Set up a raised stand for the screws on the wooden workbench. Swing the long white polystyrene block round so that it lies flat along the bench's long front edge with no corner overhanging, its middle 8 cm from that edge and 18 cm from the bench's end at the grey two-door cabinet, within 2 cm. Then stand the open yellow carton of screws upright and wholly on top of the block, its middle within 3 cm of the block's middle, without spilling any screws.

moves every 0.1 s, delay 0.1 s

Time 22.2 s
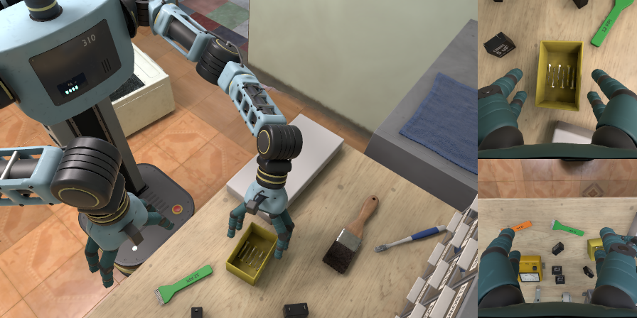C554 R456644310500600500566500575112t519434631i519566631m481566631r481434631e381603322 L511679327484584448412512546091t519553631i519446631m481446631r481554631e489641426

L499515502t500497500
L499509502t500493501i500509501m500509501r500491501
Lt500498500i500503500m500503500r500498500
Lt500501500i500499500m500499500
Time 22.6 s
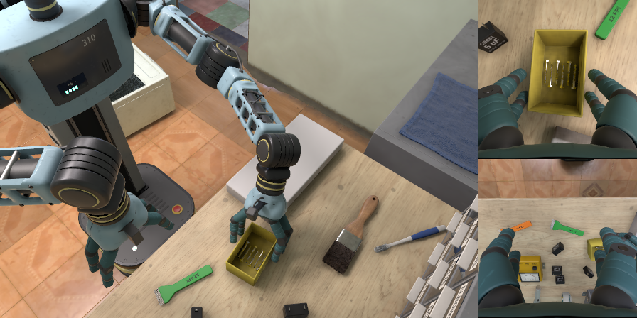C554 R456644310500600500566500575112t519434631i519566631m481566631r481434631e381603322 L511685327484584448412512546081t519548631i519451631m481451631r481549632e488643426

Lt500496499i500504499m500503499r500497499
Lt500495500i500504500
Lt500495500m500504500
Lt500494500i500505500m500505500r500495500
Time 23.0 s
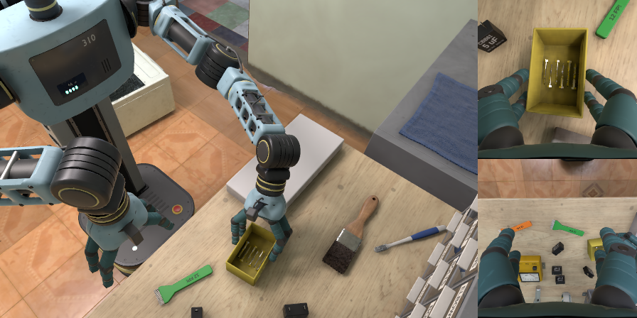C554 R456644310500600500566500575112t519434631i519566631m481566631r481434631e381603322 L511685327484584448412512546071t519543631i519456631m481455631r481545631e488644426

Li500505500m500505500r500495500
Lt500500501i500499500m500505500r500495500
Lt500499500i500501500m500501500r500499500
Lt500495500i500506500m500506500r500494500
Lt500491500i500512500m500511500r500489500
Lt500492500m500512500
hold
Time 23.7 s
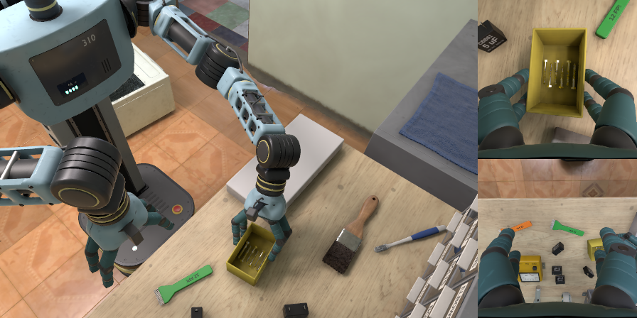C554 R456644310500600500566500575112t519434631i519566631m481566631r481434631e381603322 L511685327484584448412512546066t519540631i519458631m481459631r481541631e488644426

Lt500493499
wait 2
L499490502
L499480502
L500466504
L502458509e509481505
L508458523500501500500
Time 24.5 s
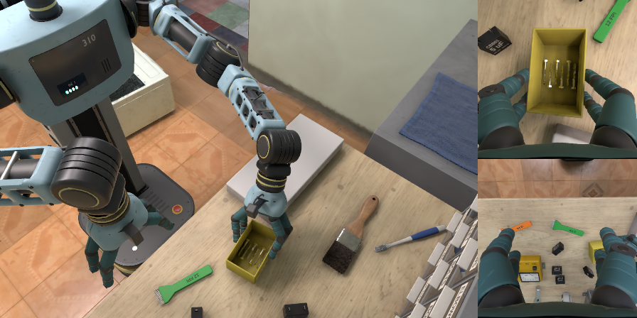C554 R456644310500600500566500575112t519434631i519566631m481566631r481434631e381603322 L511680327484584448412512546066t519540631i519458631m481459631r481541631e489642426

L513465538500502500500
L519477552500504500500
L522489559500505501500
L524497563500505501500
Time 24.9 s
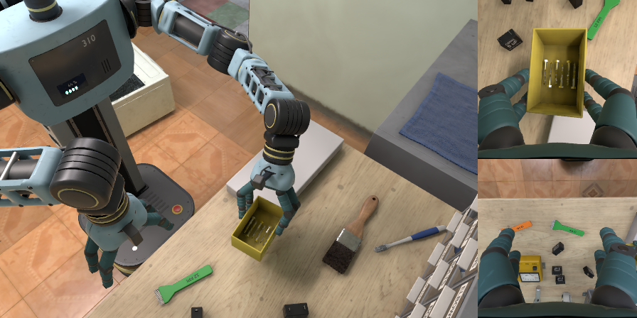C554 R455644310500600500566500575112t519434631i519566631m481566631r481434631e381603322 L515668337484584448413512548066t519540631i519458631m481459631r481541631e496639435

L524500563500505501500
L524500563501506500500
L524500563501506500500
L524500563501506500500e508502544
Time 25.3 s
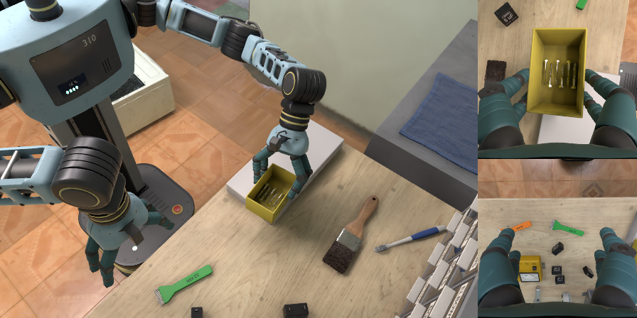C554 R456644310500600500566500575112t519434631i519566631m481566631r481434631e381603322 L524667357480584449416512552066t519540631i519458631m481459631r481541631e503644452

L523502563500505501500e506501543
L522505558500505500500
L519509551
L513515537
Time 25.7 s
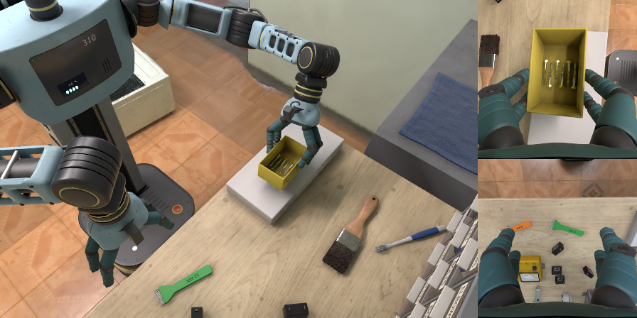C554 R456644310500600500566500575112t519434631i519566631m481566631r481434631e381603322 L532668378477584450419512557066t519540631i519458631m481459631r481541631e505645467

L508518523
L503514511501501501500
hold
hold
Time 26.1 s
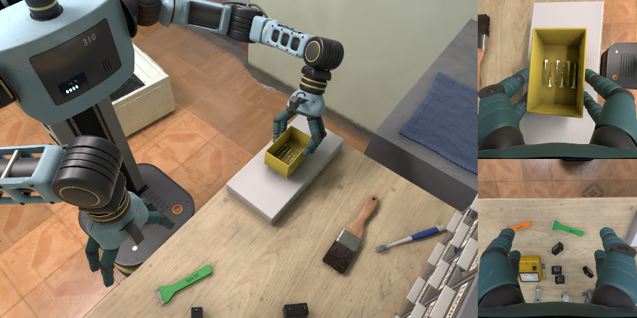C554 R456644310500600500566500575112t519434631i519566631m481566631r481434631e381603322 L536673387476584451420512559066t519540631i519458631m481459631r481541631e504646474

hold
hold
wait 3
L498499499
hold
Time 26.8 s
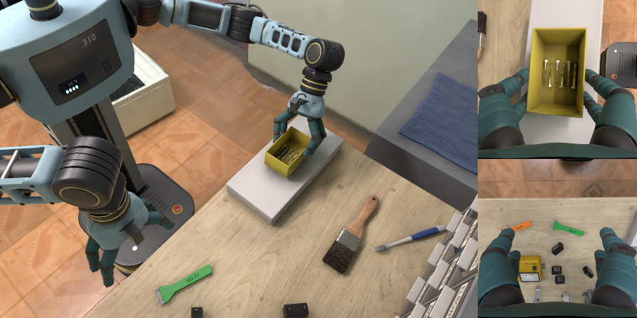C554 R456644310500600500566500575112t519434631i519566631m481566631r481434631e381603322 L536673388476584451420511559066t519540631i519458631m481459631r481541631e504647474

hold
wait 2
L499501501
L499503501
L499505501
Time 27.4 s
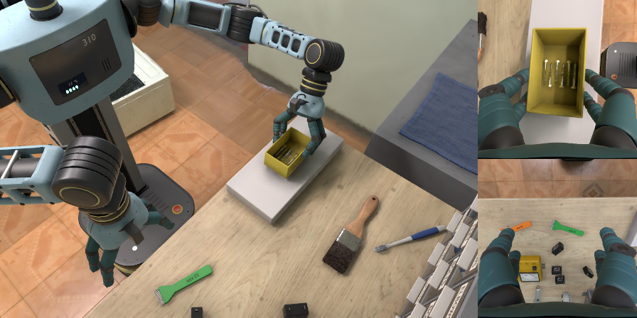C554 R456644310500600500566500575112t519434631i519566631m481566631r481434631e381603322 L536673387476584451420511559066t519540631i519458631m481459631r481541631e504647474

L499505500
L499504500
L499503500
hold
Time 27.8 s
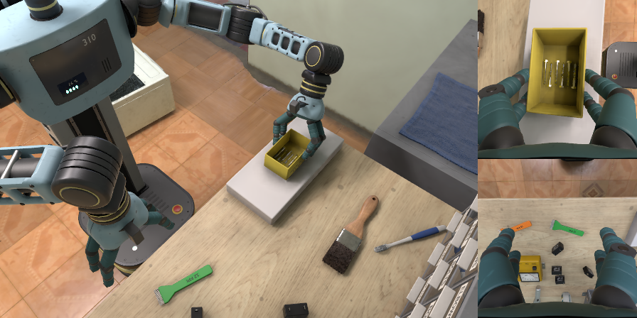C554 R456644310500600500566500575112t519434631i519566631m481566631r481434631e381603322 L536675387476584451420511559066t519540631i519458631m481459631r481541631e504647474

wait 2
Lt500496500i500505500m500505500r500495500
Lt500501500i500501500m500501500r500501500
Lt500502500i500498500m500498500r500502500
Lt500504500i500496500m500496500r500504500
Lt500507500i500493500m500493500r500506500
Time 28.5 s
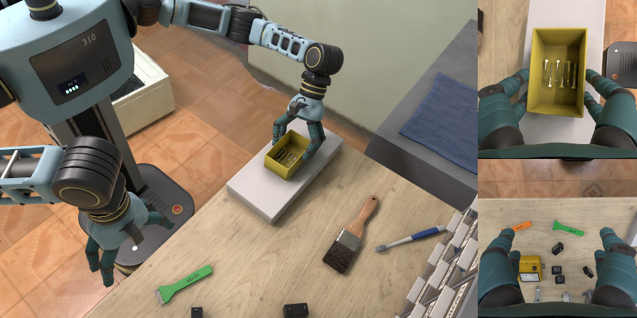C554 R456644310500600500566500575112t519434631i519566631m481566631r481434631e381603322 L536676387476584451420511559070t519542631i519457631m481457631r481543631e504647474

Lr500506500
Li500497500m500497500r500504500
Lt500501500
L498494501t500511500i500489500m500489500r500512500
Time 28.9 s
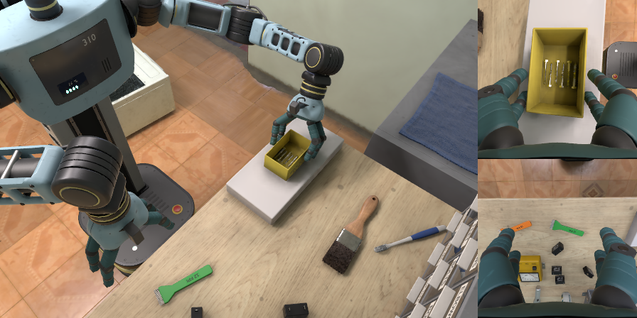C554 R456644310500600500566500575112t519434631i519566631m481566631r481434631e381603322 L536676387476584451420511559081t519549631i519451631m481452631r481548631e504647474

L498483501t500515501i500483500m500482500r500518500
L497468500t500515500
L495452499
L488445498
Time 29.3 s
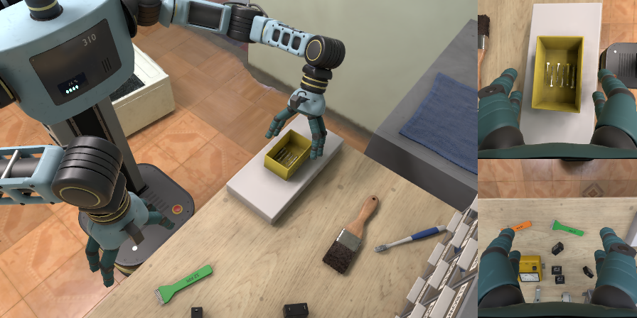C554 R456644310500600500566500575112t519434631i519566631m481566631r481434631e381603322 L535670387476584451420511559112t519564631i519436632m481435631r481565631e505646474

L478443496
L470451495e503484496
L467462494
L473475495500500500500
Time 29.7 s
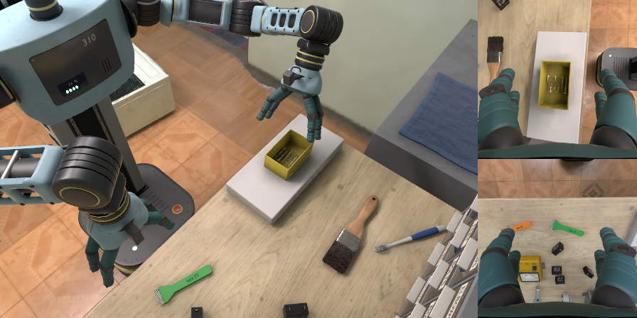C554 R456644310500600500566500575112t519434631i519566631m481566631r481434631e381603322 L529652386476584451420512559112t519566631i519434631m481433631r481566631e506640472

L483487498
hold
L497498500
hold
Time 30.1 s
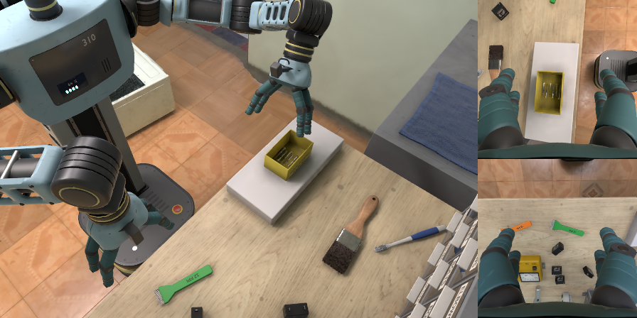C554 R456644310500600500566500575112t519434631i519566631m481566631r481434631e381603322 L523647385476584451420512559112t519566631i519434631m481433631r481566631e506638472

hold
hold
hold
hold
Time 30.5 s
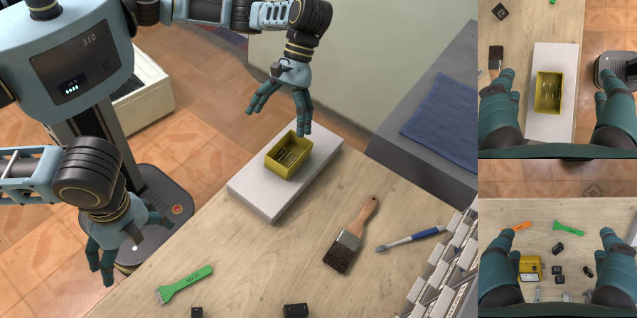C554 R456644310500600500566500575112t519434631i519566631m481566631r481434631e381603322 L523647385476584451420512559112t519566631i519434631m481433631r481566631e506638471

hold
hold
hold
hold
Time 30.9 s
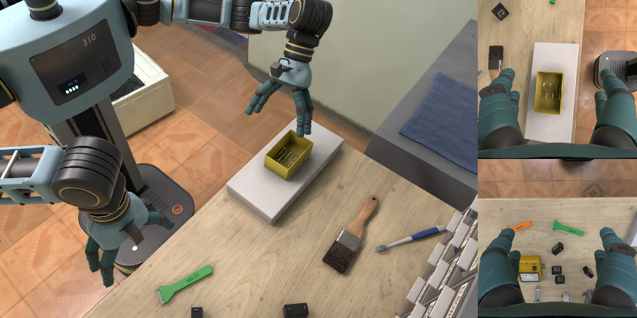C554 R456644310500600500566500575112t519434631i519566631m481566631r481434631e381603322 L523647385476584451420512559112t519566631i519434631m481433631r481566631e506638471

done
